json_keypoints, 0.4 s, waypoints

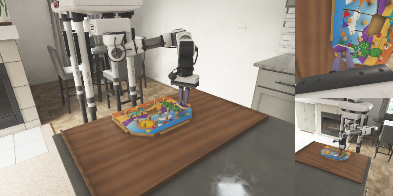R 704 84 1002, 1 0 -100, -92 -39 -1, 13. Base. Camera 1248 -471 1358, -76 51 -40, 57 82 -4
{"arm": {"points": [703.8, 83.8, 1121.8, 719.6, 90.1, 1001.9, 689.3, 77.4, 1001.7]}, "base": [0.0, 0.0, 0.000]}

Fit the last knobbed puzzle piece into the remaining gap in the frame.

{"arm": {"points": [667.6, 44.9, 1121.6, 674.2, 56.6, 1001.5, 661.0, 32.4, 1001.6]}}
